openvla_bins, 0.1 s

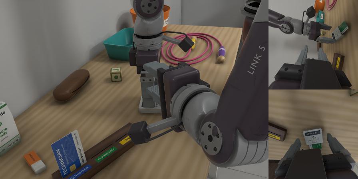R 42 4 667, 7 86 51, 15 -52 84, 94. L 37 -21 498, -36 -34 87, 15 90 41, 38. Camera 392, -8 -86 -51

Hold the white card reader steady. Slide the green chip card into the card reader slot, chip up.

127 121 123 128 128 128 255 128 128 128 128 128 128 103
